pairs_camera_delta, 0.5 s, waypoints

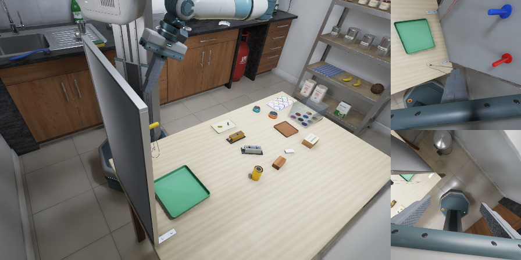R -475 -387 597, -8 74 67, -95 -26 18, 128. L -152 -132 714, -44 80 40, -74 -6 -67, 0. Camera 796, 7 -74 -67

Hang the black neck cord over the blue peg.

R: position x=+0 y=+0 z=+0 rotation rx=-0.1 ry=+0.0 rz=+0.0 | L: position x=+46 y=+21 z=-140 rotation rx=-3.9 ry=-8.0 rz=+3.1 grip=+1
